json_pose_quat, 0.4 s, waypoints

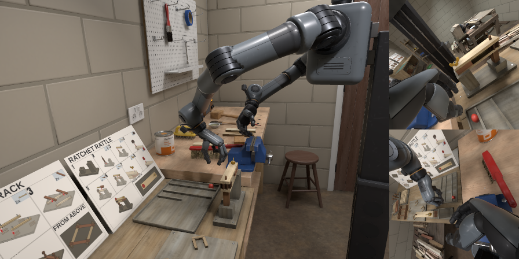R 366 31 209, -60 74 -29, 64 23 -73, 23, tips 17 27 123, 25 67 125, 6 67 124, -14 67 121. L 451 207 102, -1 2 -100, 96 27 0, 28, tips 17 -25 124, 26 -69 125, 6 -69 125, -13 -40 67. Base. Camera -35 1103 538, 52 -81 -28, -85 -53 -5
{"right": {"position": [0.366, 0.031, 0.209], "rotation": [0.595, -0.620, -0.511, -0.007], "gripper": 0.023, "thumb": [0.017, 0.027, 0.123], "index": [0.025, 0.067, 0.125], "middle": [0.006, 0.067, 0.124], "ring": [-0.014, 0.067, 0.121]}, "left": {"position": [0.451, 0.207, 0.102], "rotation": [0.008, -0.605, -0.796, -0.004], "gripper": 0.028, "thumb": [0.017, -0.025, 0.124], "index": [0.026, -0.069, 0.125], "middle": [0.006, -0.069, 0.125], "ring": [-0.013, -0.040, 0.067]}, "base": [0.000, 0.000, 0.000]}

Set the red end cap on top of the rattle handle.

{"right": {"position": [0.365, 0.031, 0.210], "gripper": 0.024, "thumb": [0.017, 0.028, 0.123], "ring": [-0.015, 0.068, 0.121]}, "left": {"position": [0.472, 0.205, 0.011], "rotation": [0.006, -0.557, -0.830, -0.006], "index": [0.025, -0.069, 0.125]}}
